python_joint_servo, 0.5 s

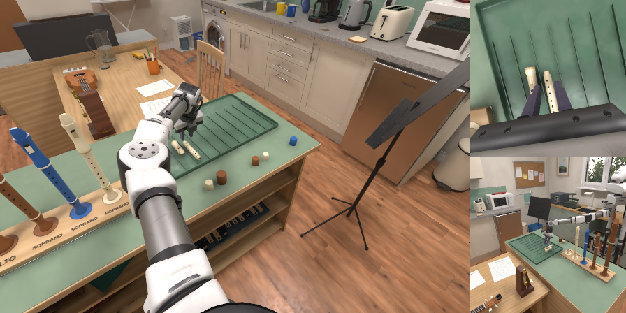R joints -37 91 101 44 -84 -69 130, 966 229 74, 26 21 -94, 63 -77 0, 27. Torso joints 668. Base. Camera 252 4 644, 72 3 -69, 5 -100 0
arm.servo_j([-0.642, 1.583, 1.771, 0.769, -1.462, -1.210, 2.276])
arm.gripper.move(0.027)
torso.move(0.668)
base.move(0.000, 0.000, 0.000)

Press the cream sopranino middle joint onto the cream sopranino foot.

arm.servo_j([-0.633, 1.534, 1.773, 0.742, -1.435, -1.173, 2.284])
